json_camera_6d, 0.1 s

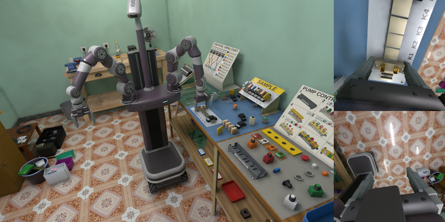R -522 80 1223, 10 86 51, -94 24 -22, 94. L 268 -20 1470, 11 86 50, -95 24 -21, 82. Base. Camera 776, -10 -86 -51
{"right": {"position": [-0.522, 0.080, 1.223], "rotation": [0.314, 0.457, -0.832, -0.944, 0.244, -0.223], "gripper": 0.094}, "left": {"position": [0.268, -0.020, 1.470], "rotation": [0.299, 0.454, -0.839, -0.948, 0.239, -0.209], "gripper": 0.082}, "base": [0.000, 0.000, 0.000]}

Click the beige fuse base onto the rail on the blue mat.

{"right": {"position": [-0.522, 0.081, 1.223], "rotation": [0.314, 0.456, -0.833, -0.944, 0.244, -0.222], "gripper": 0.094}, "left": {"position": [0.267, -0.022, 1.470], "rotation": [0.299, 0.457, -0.838, -0.948, 0.240, -0.207], "gripper": 0.087}, "base": [0.000, 0.000, 0.000]}
